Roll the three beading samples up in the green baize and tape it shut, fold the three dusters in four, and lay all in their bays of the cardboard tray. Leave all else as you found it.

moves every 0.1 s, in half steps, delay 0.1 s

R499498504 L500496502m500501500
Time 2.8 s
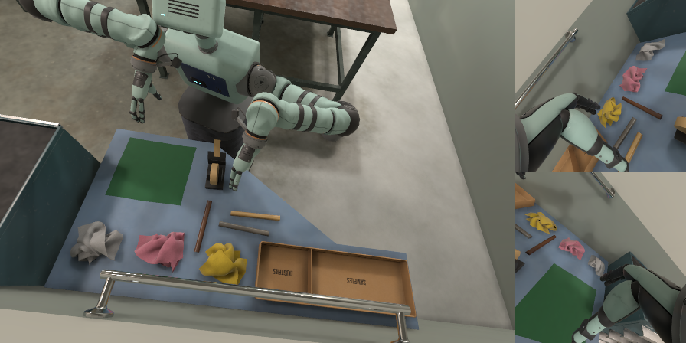C564 R437649370500600500462500407081t513490603i518589604m503590605e375602415 L508655321500600500538500593081t513510603i518411604m503410605e586635361

L497498497500504500500t500499500i500501500
L490498490500512500500
L484500478500520500500t500494502i500505501m500504500
L480504471498528500500t500497501i500502501m500501500
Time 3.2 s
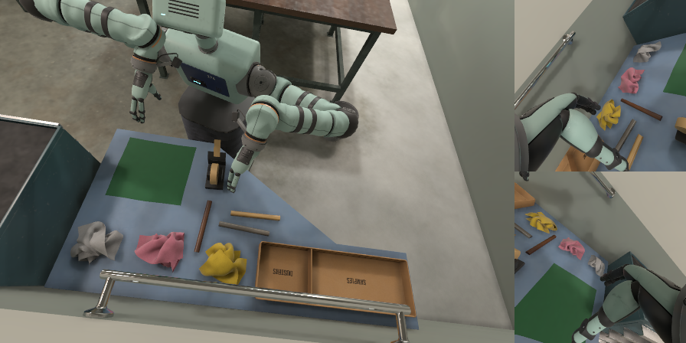C564 R437649370500600500462500407081t513490603i518589604m503590605e375602415 L507655319500600500544500590081t513509604i518412604m503411605e585636359

L476510470498530500500t500496501i500503501
R500496502 L476514470500530500500t500499500i500501500m500501500
L476516472500532500500t500499500m500501500
L475520474498532502500t500489502i500506502m500505501
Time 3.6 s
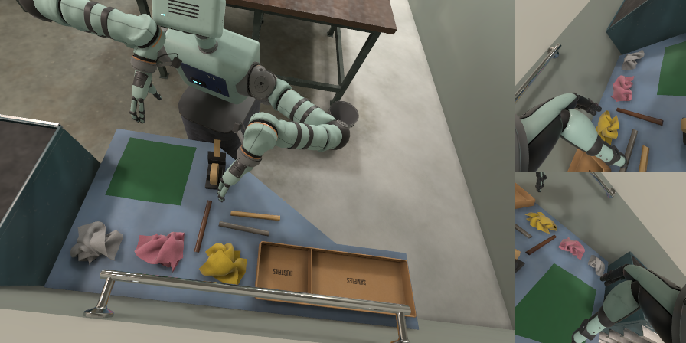C564 R437649370500600500462500407081t513490603i518589604m503590605e375602415 L502659312500600501564499577078t513505605i518416605m503413605e581643353

L473522475498530502500t500498500i500503500m500503500
L475526476498530500500t500499500i500503500m500504500
L474530478500532500500t500501499i500499499m500504500
L474532480500532500500t500499499i500497498m500505500
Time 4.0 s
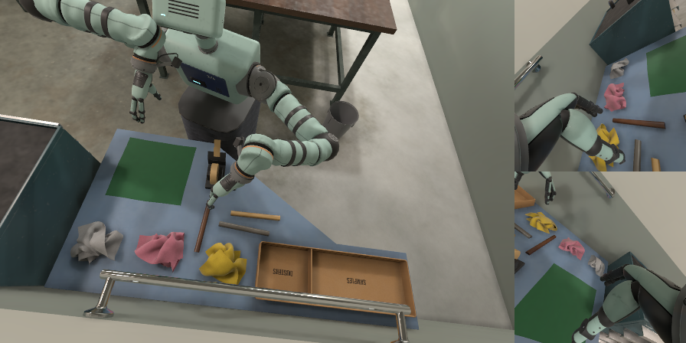C564 R437649370500600500462500407081t513490603i518589604m503590605e375602415 L496665305500600500581500559069t513501605i518422607m503418605e575652347

L476534480498530500500t500498499i500501498m500504500
L475536482498530500500t500497500i500497499m500501500
L475538484500532502500t500485500i500504500m500505499e463548483
L474538486500532502500t500497500i500497499m500504500e458546485
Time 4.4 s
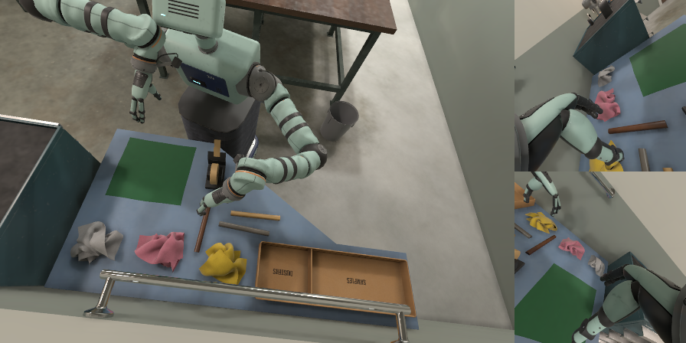C564 R437649370500600500462500407081t513490603i518589604m503590605e375602415 L490673301500600500593500538064t513498605i518421606m504422605e569661343

L474540488498530500500t500499500i500504499m500505500e458538485
L474542488498530500500t500498500i500497499m500502500
L475548490498530500500t500485499i500505501m500504500
L475554492498530500500t500498500i500502500
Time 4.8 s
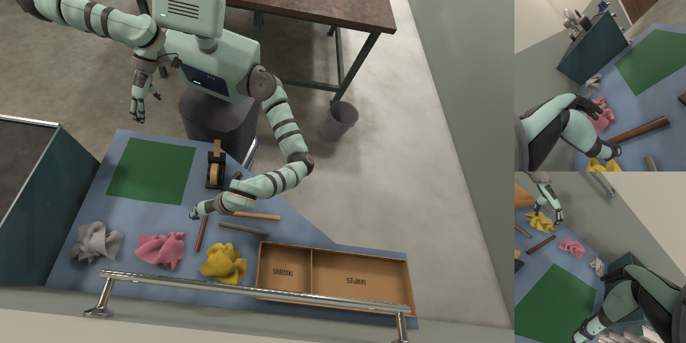C564 R437649370500600500462500407081t513490603i518589604m503590605e375602415 L485684297500600500599500514055t513492605i518422606m504427605e560670340

L475562492500530500500t499500500i500508499m500505500
L473572494500532500500t500503500i500506499m500504500
L476566497498526500500t500499500i500499500m500501500
L484548498498518500500t501486498i500503500m500505499
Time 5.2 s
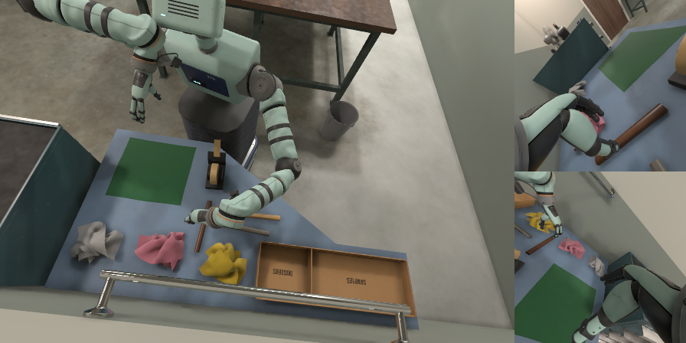C564 R437649370500600500462500407081t513490603i518589604m503590605e375602415 L479699295500600501599500490045t513488605i517430605m504432605e551678339

L491526502498510500500t500500499m500501500
L495508503500504500500t500503500i500503499m500501500
L500498502t500502500i500502499m500501500
Lt500503500i500501500m500499500
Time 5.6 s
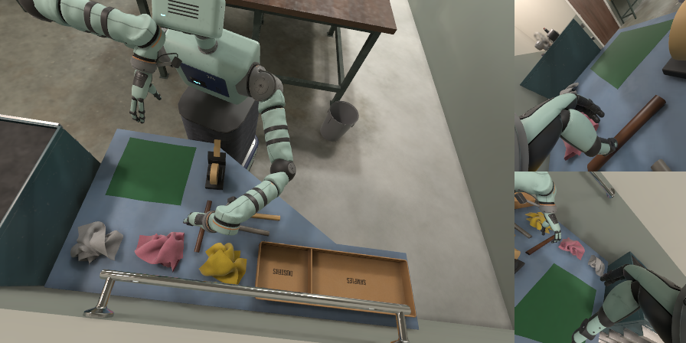C564 R437649370500600500462500407081t513490603i518589604m503590605e375602415 L477705295500600500599500483040t513486604i517432605m504434605e547681339

L502496502498500500500t500502500m500499500
Lm500499500
Lt500500501
L500504502i500501500m500501500
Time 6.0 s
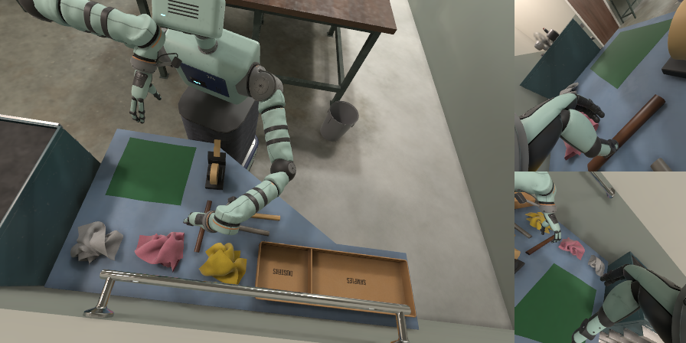C564 R437649370500600500462500407081t513490603i518589604m503590605e375602415 L477705295500600500599500483042t513487604i517433605m504433605e548681339

L500516502t500498500i500503500m500502500
L500526502t500492499i500505500
L499530504t500498500i500502500m500502500
L499524504t500495500i500503500m500502500
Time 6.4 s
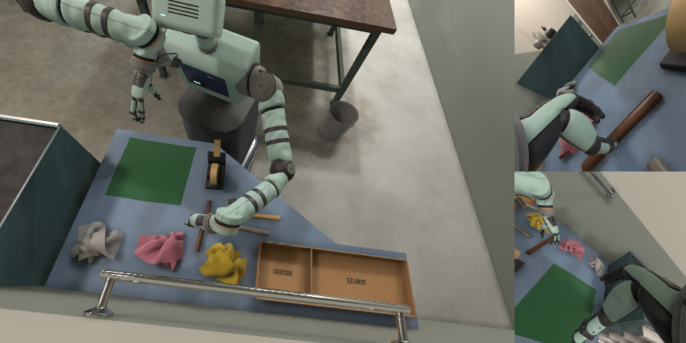C564 R437649370500600500462500407081t513490603i518589604m503590605e375602415 L477710295500600500599500483035t513483604i517436605m504435605e547683340

L502514502t500502500i501500500
L502506502t500502500
Li500499500
hold
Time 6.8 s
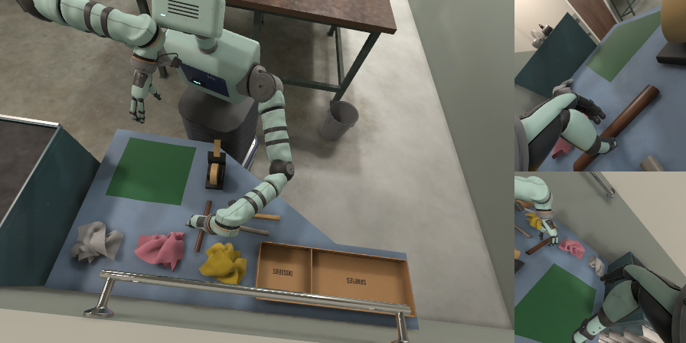C564 R437649370500600500462500407081t513490603i518589604m503590605e375602415 L478713295500600500599500483035t513484604i518437605m504437605e547685341

hold
hold
hold
L499494504
L499492506
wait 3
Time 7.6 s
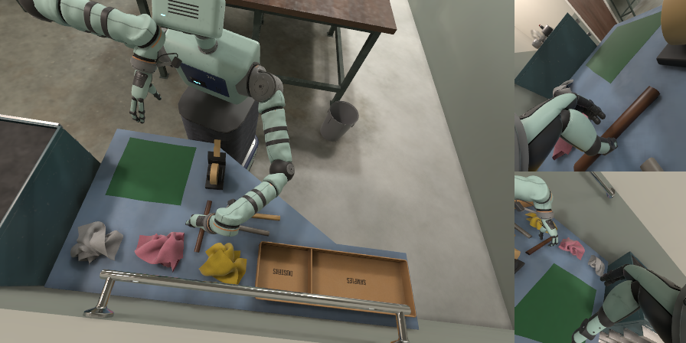C564 R437649370500600500462500407081t513490603i518589604m503590605e375602415 L477713295500600500599500483035t513484604i518437605m504437605e548685341

hold
L500500502
L500502502
L502502502
L502502502
L500502502
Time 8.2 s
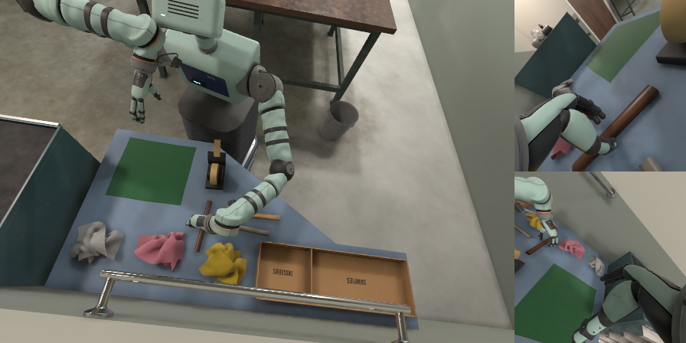C564 R437649370500600500462500407081t513490603i518589604m503590605e375602415 L477714295500600500599500483035t513484604i518437605m504437605e548686341

L500502502
L500502502
L499502504
L499502504
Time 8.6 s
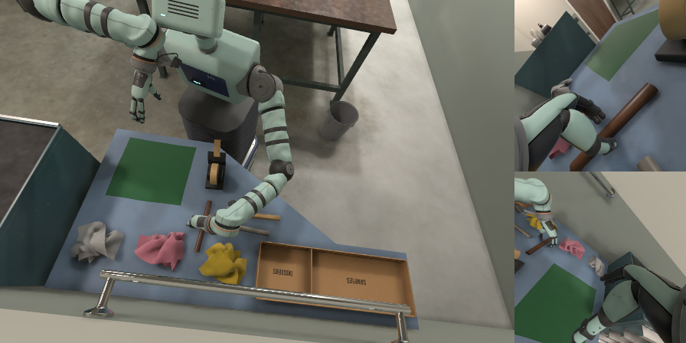C564 R437649370500600500462500407081t513490603i518589604m503590605e375602415 L477715295500600500599500483035t513484604i518437605m504437605e547686341

L500502502
L500502502
hold
hold
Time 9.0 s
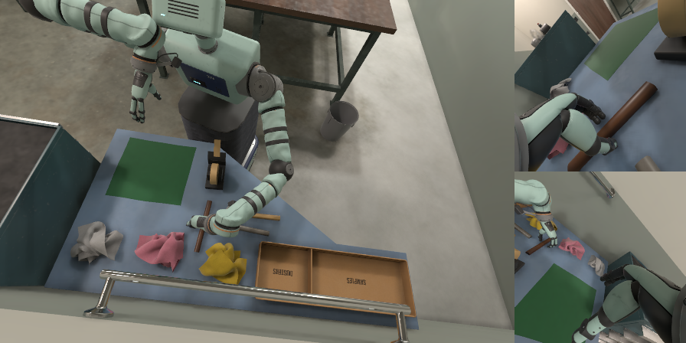C564 R437649370500600500462500407081t513490603i518589604m503590605e375602415 L477716295500600500599500483035t513485604i518437605m504437605e547687342

L500496502t500498500i500502500m500502500
L500490502t500496500m500501500
Lt501490498i500506499m500503499
Lt501484496i500510498m500505499
Lt500500501i500501500m500501500
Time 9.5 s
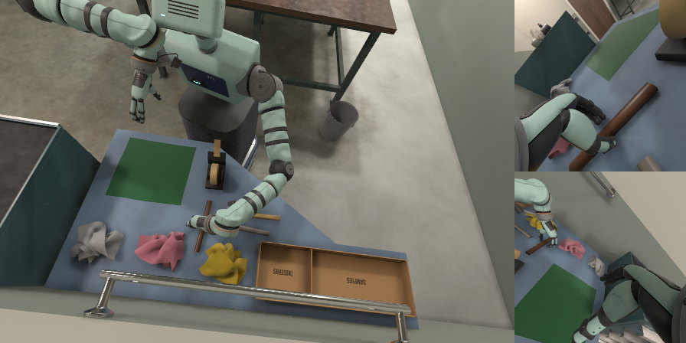C564 R437649370500600500462500407081t513490603i518589604m503590605e375602415 L477715295500600500599500483029t513480604i517439605m504438605e547686341

Lt500503501i500499501
Lt500499500i500502500m500501500
Lt500492498i500506499m500503500
Lt500500501i500501501m500501501
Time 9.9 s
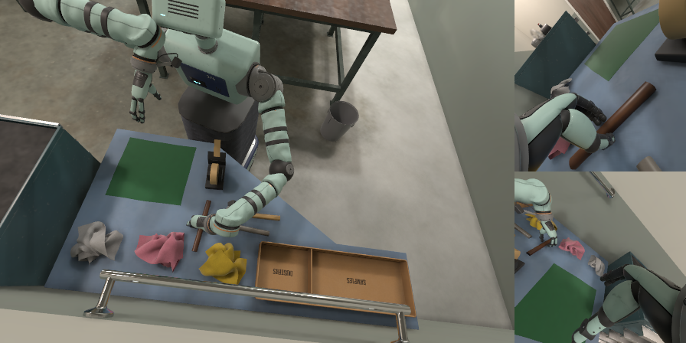C564 R437649370500600500462500407081t513490603i518589604m503590605e375602415 L477715295500600500599500483022t513477604i517443605m504440604e547686341

Li500502501m500505501
Lt500505501i500497500
Li500498500m500505500
Lm500505500
